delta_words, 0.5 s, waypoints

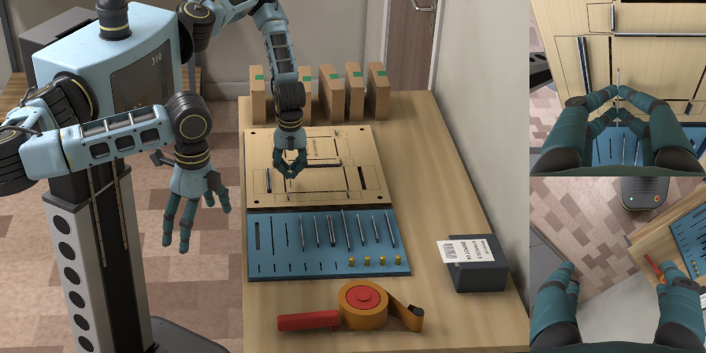R -135 887 1127, 0 100 0, 53 0 85, 112, tips 19 -66 131, 19 66 131, -19 66 131, -19 -66 131. L 46 1185 1721, 0 100 0, 100 0 3, 0, tips 18 6 130, 19 -6 130, -19 -6 130, -19 6 130. Base. Camera 2056, -1 57 82, 100 2 0

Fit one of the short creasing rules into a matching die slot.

R right 0 tipaway 0 L left 6 down 1 away 144 tipaway 0t500486492i500522486m500523486r500477486 B500500500
